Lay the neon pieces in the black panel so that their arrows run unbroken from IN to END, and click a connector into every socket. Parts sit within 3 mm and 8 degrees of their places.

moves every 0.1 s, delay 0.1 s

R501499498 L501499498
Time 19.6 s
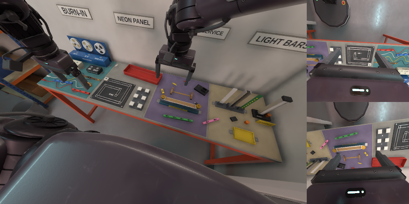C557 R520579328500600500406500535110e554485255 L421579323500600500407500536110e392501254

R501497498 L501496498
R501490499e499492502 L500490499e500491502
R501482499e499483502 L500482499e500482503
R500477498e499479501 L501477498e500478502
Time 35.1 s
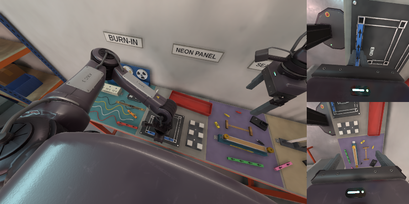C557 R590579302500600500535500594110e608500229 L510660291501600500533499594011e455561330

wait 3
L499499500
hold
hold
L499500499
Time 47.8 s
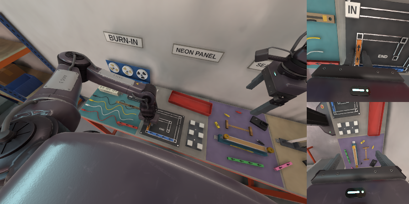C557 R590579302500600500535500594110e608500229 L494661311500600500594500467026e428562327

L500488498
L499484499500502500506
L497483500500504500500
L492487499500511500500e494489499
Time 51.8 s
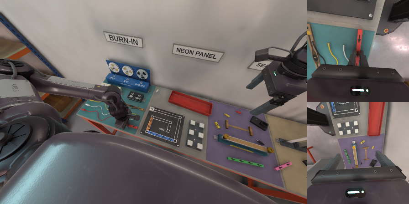C557 R590578302500600500535500594110e609500229 L458661309500600500470500404011e393555307

L500489499
L504480498500498500500
L510473498500495500500
L525477497500488500500
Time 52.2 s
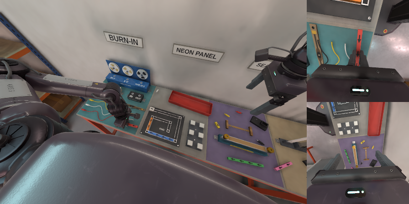C557 R590578302500600500535500594110e609500229 L459655309500600500473500404011e393553306

L541486496500480500500
L553494495500472501500
L560498495500466501500
L564499494500464500500e574500535
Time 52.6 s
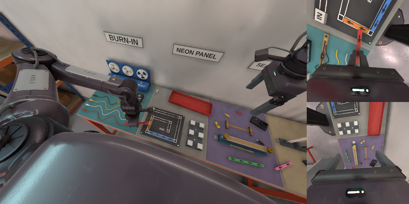C557 R590579302500600500535500594110e609500229 L478650307499600500507500400011e408553319

L564499493500464499500e575494525
L563499493500464500500e573493516
L562499493500464500500e569499507
L563499493501464499500e566498500
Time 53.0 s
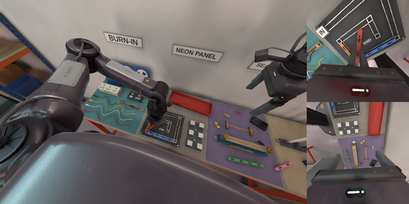C557 R590579302500600500535500594110e608500229 L507650305499600500559500419011e441553331

L561499494501465499500e561501494
L554499495500470500500e550502491
L544501495500476499500e543498489
L529505497500484499500e529498491
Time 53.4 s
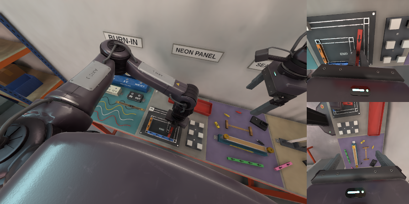C557 R590579302500600500535500594110e608500229 L532650302499600500590501456011e467553328

L513510498500492499500
L503512499
L499512500
L498507500
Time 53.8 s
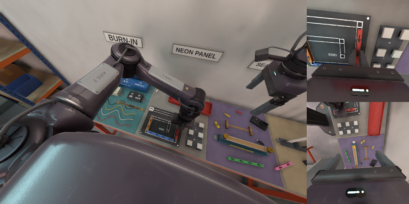C557 R590578302500600500535500594110e608499229 L538654302500600500594500467011e476554326

hold
hold
hold
hold
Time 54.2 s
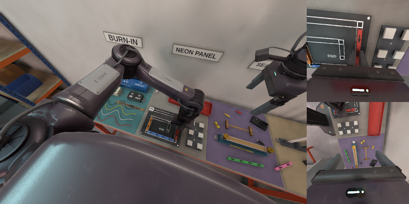C557 R590578302500600500535500594110e608499229 L538656302500600500594500467011e476555325

hold
hold
hold
L498499500
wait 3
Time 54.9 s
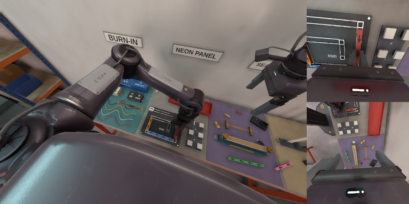C557 R590578302500600500535500594110e608499229 L538656302500600500594500467011e476555326

L499503499498499501500
L499506499496499502500
L498507499
L499506499
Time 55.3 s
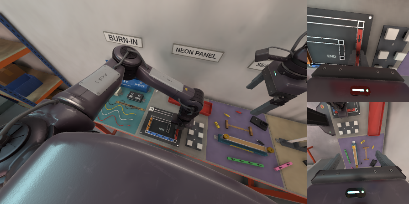C557 R590578302500600500535500594110e608499229 L538658302498600496595500467011e476556325

L500503501
L499501502
L499501501501500499500
L499502500503500499500
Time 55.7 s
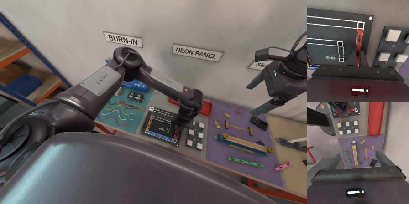C557 R590578302500600500535500594110e608499229 L538659303499600496594500467011e476557325

L498502499503500499500
L498502498502500499500
hold
hold
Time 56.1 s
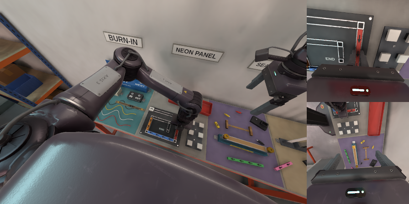C557 R590578302500600500535500594110e608499229 L538660303500600500594500467011e476557325

hold
L499499499
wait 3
R499502499500501500460 L499499500500500500515
R500507500500502500460
R502518501500504500460 L499497499
R504528501500508500500 L498492499
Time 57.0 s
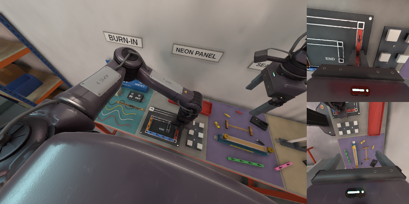C557 R590580302500600500537500593110e608500229 L538660303500600500594500467011e477557325

R506536502500513500500 L495480501
R508540502500517500460 L490468503
R509541503500520500460 L477464507
R509540503501522499460e512525513 L464465512e465470510
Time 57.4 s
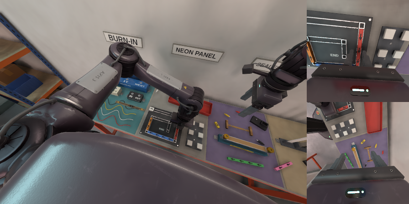C557 R593596303500600499553501585074e613507233 L536651303500600500594500467026e473553327

R508540503501523499472e512528513 L452476517e456468508
R508541503501524500500e512532512 L445487520e447479505
R509542503500524500500e510532512 L442495521
R510541503500523500500e509533511 L442499521
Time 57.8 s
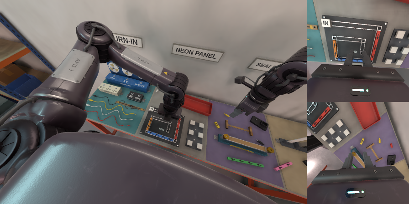C557 R598615305500600500580500560032e618519238 L517640311500600500594500467026e453541330

R510540503501521500500e506530511 L442500520
R509541502501518500500e505529509 L443499520
R507541502500514499500e502528512 L442499521e440505480
R505540502500510499500 L442500521e442507475
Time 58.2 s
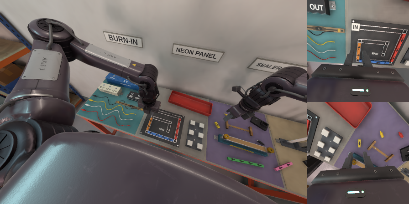C557 R603633306500600500595500532032e622533241 L492640320500600500594500467026e425539326

R502536502501505500500e500524510 L441501521e447505470
R501531500501502500500e500524506 L442500522e453505468
R501523498 L443499521e460506467
R500514499 L443499520
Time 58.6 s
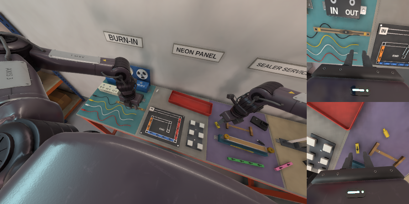C557 R605650307500600499598500522032e623543245 L466640330500600500594500467026e401542313

R500506499 L442500520
L443500521
L443499521
L445499520
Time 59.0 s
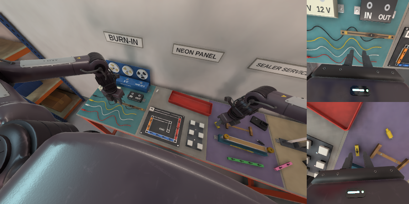C557 R605654307500600500598500522032e622545246 L441641340500600500595500467026e386547297

L452499517
L461499514
L475499509
L488499504
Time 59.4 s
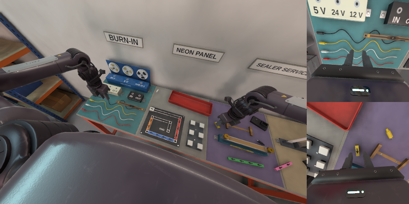C557 R605654307500600500598500522032e623545246 L419641348500600500594499467026e381550289

hold
hold
hold
hold
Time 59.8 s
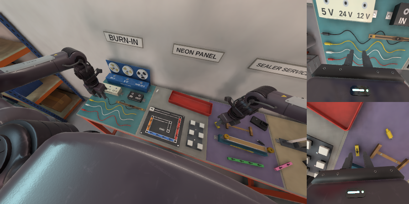C557 R605654307500600500598500522032e623545246 L416641350500600500594500467026e381550288

hold
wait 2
L502499498
hold
hold
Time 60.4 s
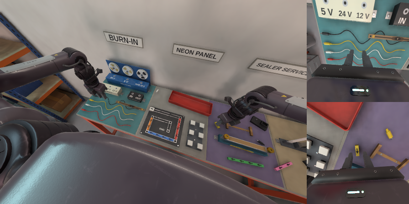C557 R605654307500600500598500522032e623545246 L416641349500600500594500467026e381550288

hold
R500503499
R499506499
R499511499
R500515500
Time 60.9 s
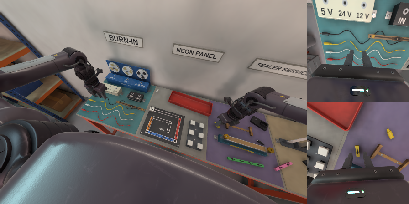C557 R605656307500600500598500522032e622546247 L416641349500600500594500467026e381550289

R500513500
R500508499500500500477
hold
hold
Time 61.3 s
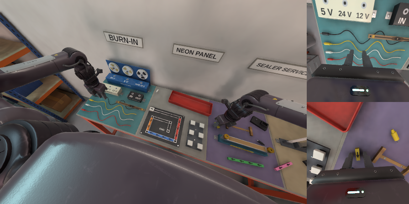C557 R604661307500600500598500522032e621549249 L416641349500600500594500467026e381550288

hold
hold
hold
hold
R501495499500500500497
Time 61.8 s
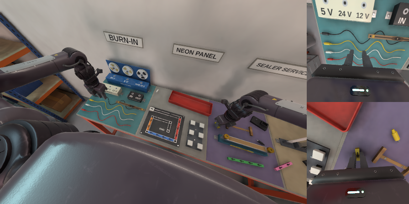C557 R604661307500600500598500522011e621549249 L416641349500600500594500467026e381550288

R500489499
R496480499
R491474498500501500500
R477478498500503500500
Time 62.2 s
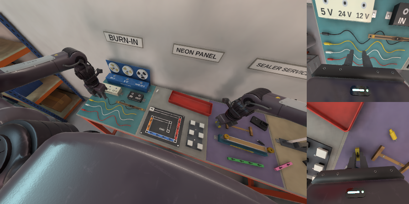C557 R604656307500600500598500522011e622547247 L416641349500600500594500467026e381550288

R462486497500505500500
R449494497500508500500 L500499499
R441498497500512500500e486502526
R438499497500514501500
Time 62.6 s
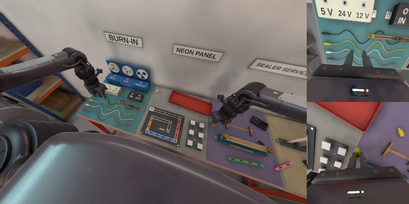C557 R588650307501600500599499514011e620545251 L416641349500600500594500467026e381550289

R438500497500516501500
R438500496500517500500
R439499496500517500500
R439499496500516500500e466510534
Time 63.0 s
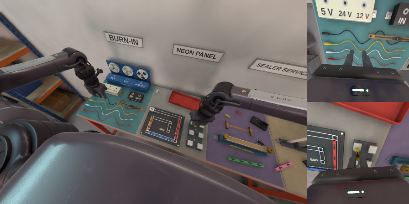C557 R560650306500600500600500490011e612549264 L417641349500600500594500467026e381550288

R440500496500513501500e463510532
R447500497500509501500e464508527
R457500497500507500500
R473505498501504500500
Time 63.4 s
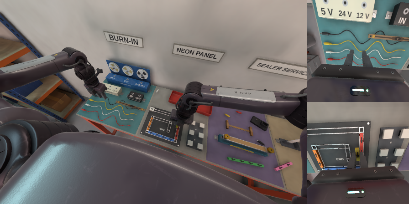C557 R534650305500600499596500471011e597553278 L417641349500600500594500467026e382550288

R487511498
R497512498500501501500
R501511499
R501507499
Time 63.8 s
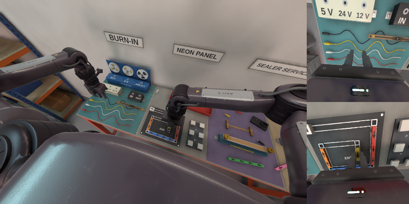C557 R526654305500600500594500467011e590556281 L417641349500600500594500467026e382550288

hold
hold
hold
hold
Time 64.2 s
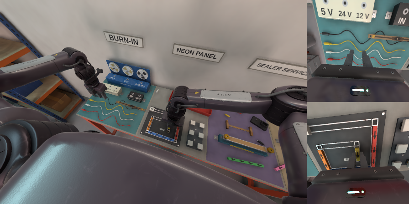C557 R526656305500600500594500467011e590557281 L417641349500600500594500467026e382550288

R500502498495499501500
R499505497491499503500
R499506498493500503500
R501506499
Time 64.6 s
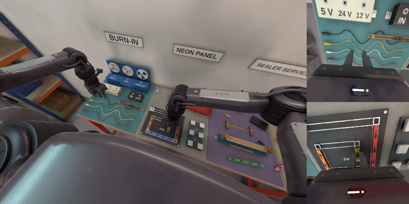C557 R526657304498600493595500468011e589559282 L417641349500600500594500467026e382550288

R501503500
R501501501501500499500
R501501501504500498500
R501502499506500498500
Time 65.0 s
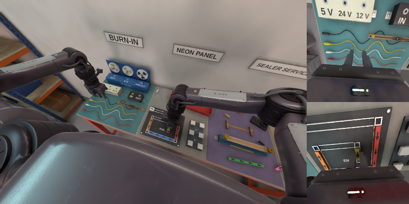C557 R526659305497600491595500468011e588560282 L417641349500600500594500467026e382550288

R501502498506500498500
R500502498505500499500
R500501498503500499500
hold
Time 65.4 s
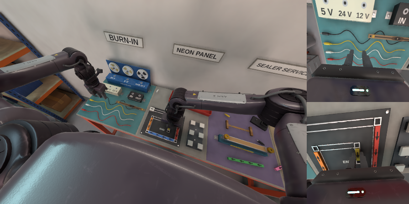C557 R526660305500600499595500467011e589560282 L417641349500600500594500467026e382550288

hold
hold
R501500498501500501515
hold
